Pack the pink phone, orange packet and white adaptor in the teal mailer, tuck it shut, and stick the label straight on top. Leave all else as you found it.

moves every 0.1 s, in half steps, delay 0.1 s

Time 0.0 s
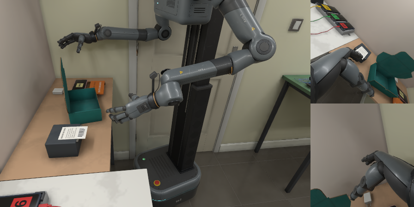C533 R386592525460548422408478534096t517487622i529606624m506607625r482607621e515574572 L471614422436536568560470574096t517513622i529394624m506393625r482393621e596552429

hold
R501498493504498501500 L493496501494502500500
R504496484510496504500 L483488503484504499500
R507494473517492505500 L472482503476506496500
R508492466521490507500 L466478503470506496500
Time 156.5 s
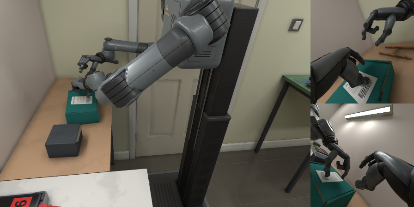C533 R410618500462564433461423449026t517517624i526575625m506544575r487540567e521590542 L416634477481591537584535458026t517483623i526425625m506456575r487460567e481570372

L500504500t500501500
L499492499
L499480499t499504500
L499474499
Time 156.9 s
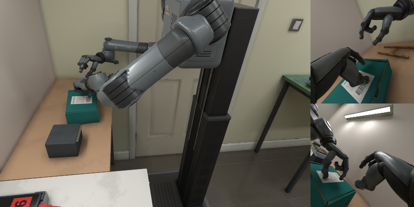C533 R410618500462564433461423449026t517517624i526575625m506544575r487540567e521590542 L417635477481591537584534458024t517481623i526425625m506456575r487460567e481570372

L500482500t500501500
hold
Lt500499500
hold
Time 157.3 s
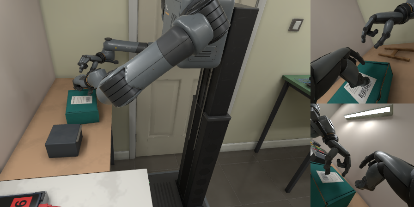C533 R410618500462564433461423449026t517517624i526575625m506544575r487540567e521590542 L417631477481591537584535458026t517483623i526425625m506456575r487460567e480568371

L501496499
R503496500 L506478491
R507492501 L511458480
R510488501 L524448462e495456448
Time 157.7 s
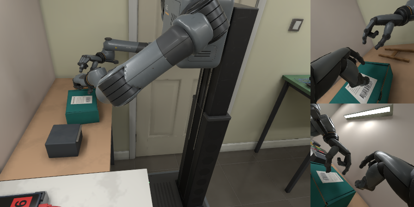C533 R411618500463564433461423449026t517517624i526575625m506544575r487540567e521590542 L418628476481591537584535458025t517483623i526425625m506456575r487460567e480567370

R511486503 L536444446e505450432
R511484503 L546448433e520454422
R511484503 L552454425500502500500e533458418
R511486503 L553458423e542460420
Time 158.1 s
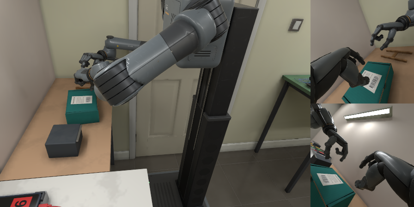C533 R413615501462564433461423449026t517517624i526575625m506544575r487540567e524589543 L426617464481591537584535458025t517482623i526425625m506456575r487460567e481557356

R511486503 L549462430e545460429
R509490503 L539470446
R506492503 L528480463
L514490480
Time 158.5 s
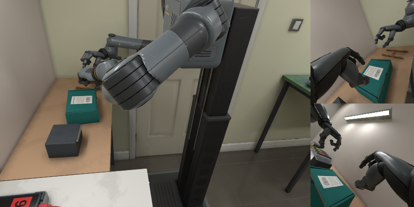C533 R415612501462564433461423449026t517517624i526575625m506544575r487540567e526588544 L435609451481591538584535458025t517482623i526425625m506456575r487460567e490550341

hold
hold
hold
hold
